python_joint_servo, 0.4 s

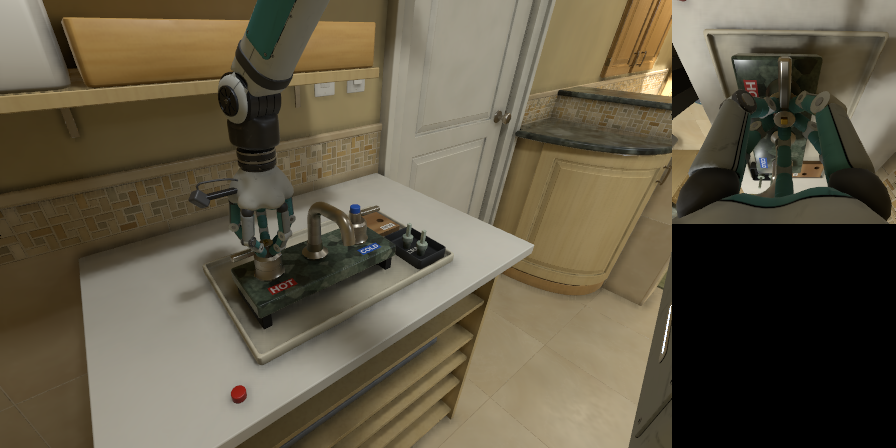R joints -8 51 89 1 40 70, 646 80 133, 0 1 -100, 46 -89 0, 19, tips 0 -20 146, 19 -5 145, 10 13 146, -9 13 146, -15 -5 147. Torso joints 861. Base. Camera 205 346 469, 61 -61 -51, -71 -71 0
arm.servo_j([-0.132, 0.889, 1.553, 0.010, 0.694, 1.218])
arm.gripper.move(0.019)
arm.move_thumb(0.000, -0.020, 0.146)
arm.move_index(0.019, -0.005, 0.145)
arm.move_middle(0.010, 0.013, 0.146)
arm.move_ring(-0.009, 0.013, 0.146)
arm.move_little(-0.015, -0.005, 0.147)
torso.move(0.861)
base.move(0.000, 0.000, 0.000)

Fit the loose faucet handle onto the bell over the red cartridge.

arm.servo_j([-0.133, 0.889, 1.556, 0.009, 0.693, 1.211])
arm.gripper.move(0.007)
arm.move_thumb(0.000, -0.021, 0.146)
arm.move_middle(0.010, 0.014, 0.146)
arm.move_ring(-0.009, 0.014, 0.146)
